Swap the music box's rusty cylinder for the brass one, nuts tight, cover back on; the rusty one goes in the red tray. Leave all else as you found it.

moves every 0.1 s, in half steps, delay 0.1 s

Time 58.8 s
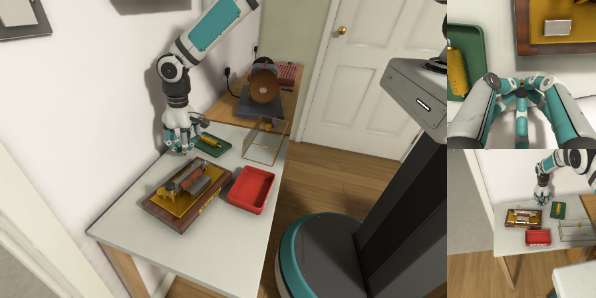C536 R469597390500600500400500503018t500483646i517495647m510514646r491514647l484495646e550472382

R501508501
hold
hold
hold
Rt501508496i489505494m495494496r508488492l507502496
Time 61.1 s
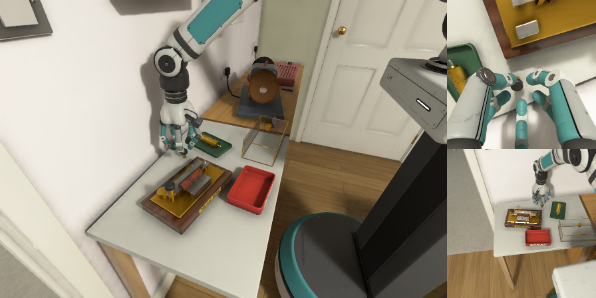C536 R469588384500600500406500535036t500474646i525492647m515521647r485521647l475492646e552465378

R505476443500586500500
R505482446499586501500
R503482449499586501500
R503484449500586500500
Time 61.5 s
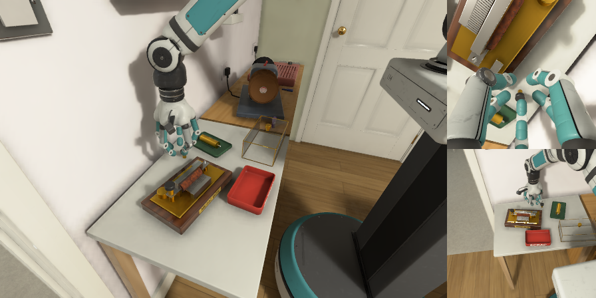C536 R470583372500600500446500584036t500474646i525492647m515521647r485521647l475492646e554461372

R504484450500586500500
R504484450500586500500
R504484450499586501500
R505484449499586501500
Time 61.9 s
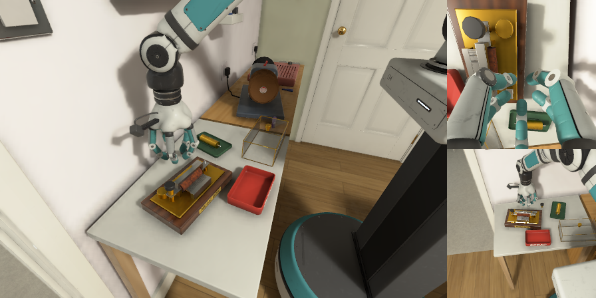C536 R470580360500600500508500600036t500474646i525492647m515521647r485521647l475492646e555460366

R505484446500586500500
R504484442499586499500
R503484436500584500500
R504488435500580500500
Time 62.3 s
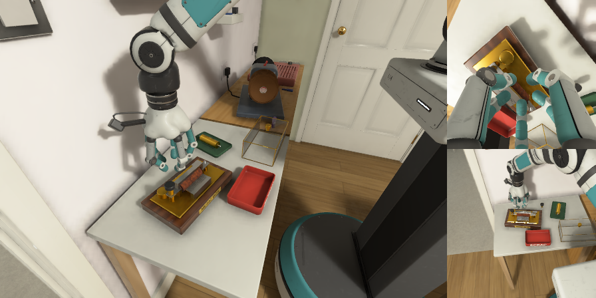C536 R470577348500600500567500574036t500474646i525492647m515521647r485521647l475492646e556459360

R505496446499562501500
R503506463499540501500
R505506483500520500500
hold
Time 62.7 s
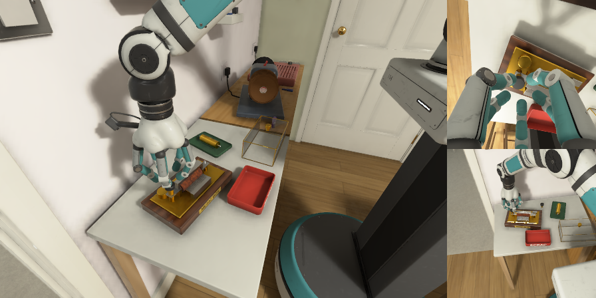C536 R471577337500600500591500542036t500474646i525492647m515521647r485521647l475492646e556461356

R501496501
hold
hold
R501512501
R501524501
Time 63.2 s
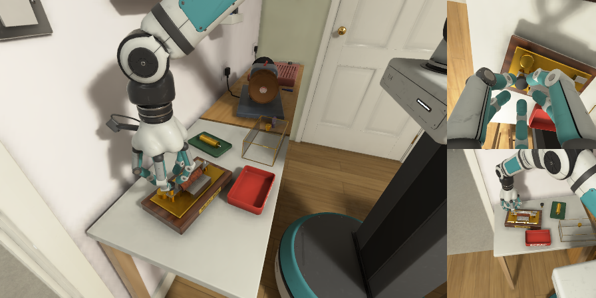C536 R471578337500600500591500541036t500474646i525492647m515521647r485521647l475492646e556461355

R503524500
R503516500
R501508501
hold
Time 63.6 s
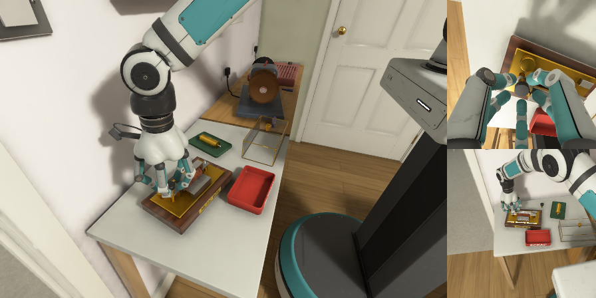C536 R471583337500600500591500541036t500474646i525492647m515521647r485521647l475492646e554464355

hold
Rt500501500i498501500m499498500r501498500l501500500
Rt500505500i495502500m497496500r503495500l504501500
Ri495502500
Rt500505500i494502500m497495500r503495500l504502500
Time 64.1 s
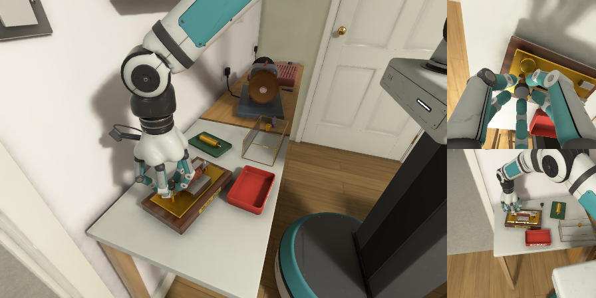C536 R471583337500600500591500541029t500477647i521493647m513518647r487518647l478493646e554464355

Rt500505500i494502499m497495499r503495499l504502500
Rt500505500i494502499m497495499r503495499l504502500
Rt500505500i494502500m496496500r501499500l504501500
Rt500503500i499500500m499500500l505501500
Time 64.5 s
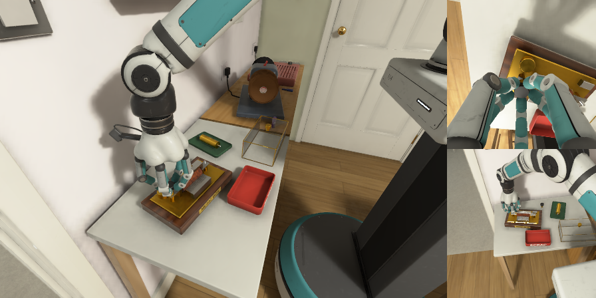C536 R471583337500600500591500541021t500482647i517495648m511515648r488515647l482494647e554464355

R503498500t500500499i500500499l505501500
Rt500504498i494502497m496495497r504494497l504501498
Rt500508496i486504493m492488493r508489493l510503494
Rt500510495i483505492m490486492r509487492l511504493
Rl511504493
Rm491488492
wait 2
R503498500500458500500t500511495i483506490m490486491r511487491l514505492
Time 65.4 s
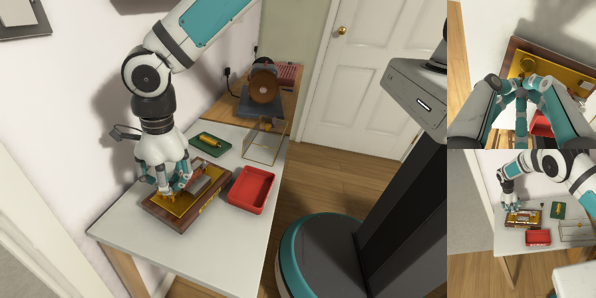C536 R471583337500600501591500542018t500484646i516495647m511514647r489514647l484495646e554464355

R503498500499412499500t500513493i480507487m488484488r512485489l516505490
R503498500499396499500l516506490
R501498501499394501500i480506488
R503496500499394501500m490483489r513485489
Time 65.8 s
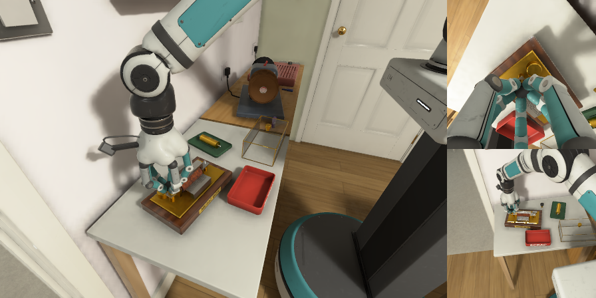C536 R471583337500600500541500591018t500484646i515496647m509514647r489514647l484495646e554464355

R503496500500394500500
R501498501500394500500
R501496501500394500500
R501496501500422500500
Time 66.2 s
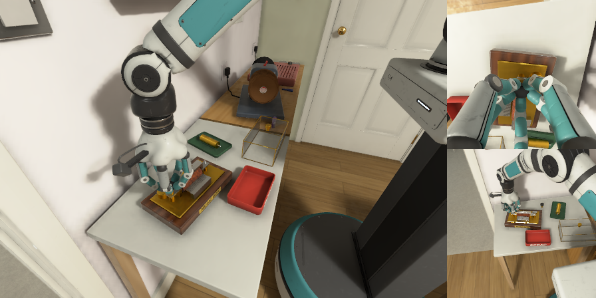C536 R471583337500600500464500593018t500484646i515496647m509514647r489514647l484495646e554464355

R501498501500466500500
R501498501500492500500
Rt500510495i483504491m492485491r512488491l513507492
Rt500509495i485503492m494486492r511490492l511506493
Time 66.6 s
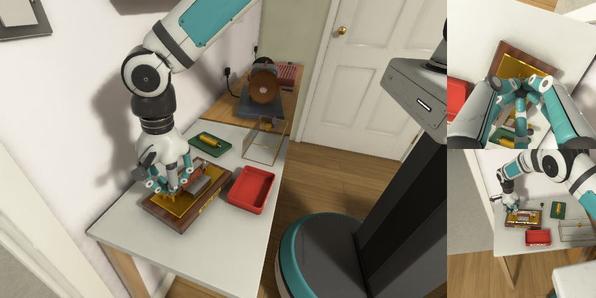C536 R471583337500600500449500586018t500484646i515496647m509514647r489514647l484495646e554464355

R501498501500474500500t500510495i484504491m493485491r512489491l512506492
R501498501500430500500i483504490r512488491l513506492
R501498501500402500500
R501498501500394500500i484505490
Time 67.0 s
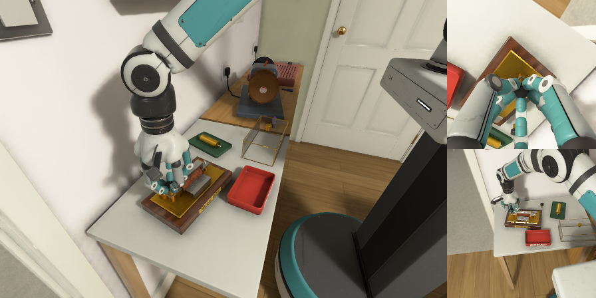C536 R471583337500600500418500557018t500484647i515495647m510514647r489514647l483495646e554464355

R501498501500394500500i484505491m493486492r512489492
R501498501500394500500
R501498501500394500500
R500498500500394500500
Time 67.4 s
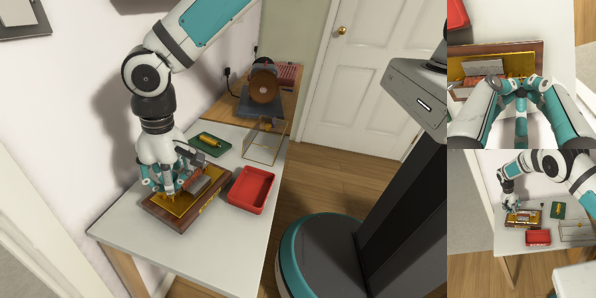C536 R471583337500600500402500481018t500484647i515495647m510514647r489514647l483495646e554464355

R500498500500394500500i485504491l512506493
R500498500500394500500
R500498500500392500500
R500498500500392500500i484505491m493487492r510490492
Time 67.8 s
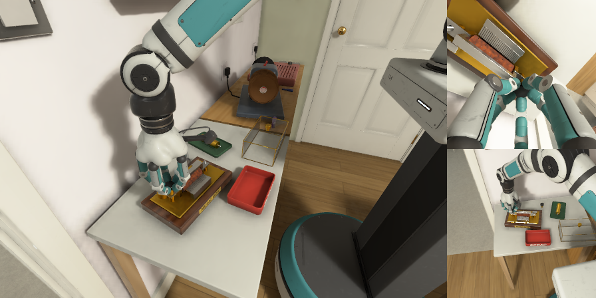C536 R471583337501600500445501416018t500483647i516494647m511513647r490514647l484495646e554464355

R501498501499394501500
R503498500499394501500m492488492
R501498499500394500500
R501498499500394500500
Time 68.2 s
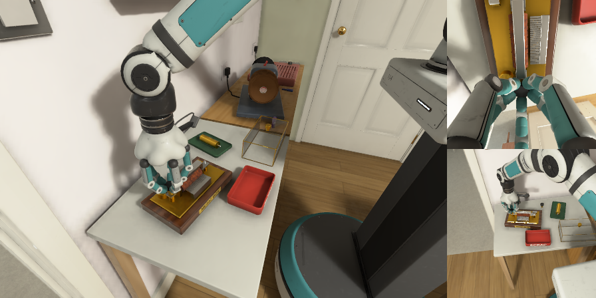C536 R471583337501600500521500402018t500483647i516494647m511513647r490514647l484495646e554464355

R503498500499394501500
R503498500499394501500
R503498500500394500500t500509495i486505492m493488493r509491493l510504494
R503498500500394500500t500504498i493502497m497495497r504496497l505502498
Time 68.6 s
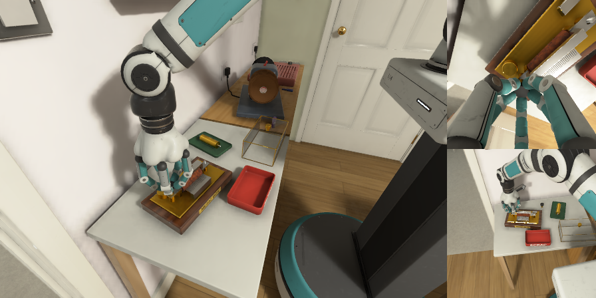C536 R471583337500600500585500447018t500483647i516495647m511513647r490514647l484495646e554464355

R503498500499394501500t500499500i500499500m500499500r500499500l499500500
R503498500499422501500m501500500r500501500
R503498500500466500500t500499500i501500500m501500500r500501500
R501498501500492500500t500499500m501501500r500501500l499500500
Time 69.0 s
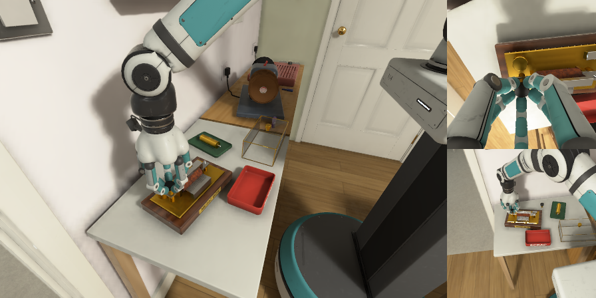C536 R471583337500600500600500499021t500482647i518494648m512515648r489515647l483495646e554464355

Rt500498499i501499499m501501499r499502499l498499499
Rt500494500i505498499m503504499r497504500l494498500
Rt500495500i506497499m503505499
R501496501500524500500i505499499m502504500l496498501
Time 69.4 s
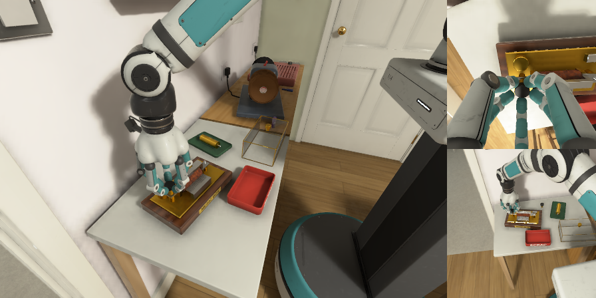C536 R471583337500600500600500500029t500477647i521493647m514518646r487518647l479494646e554464355

R501494501500564500500i502500500m500502500r499501500l499499501
R503494500500594500500
R504492501500602500500i499500500
R503492503500602500500
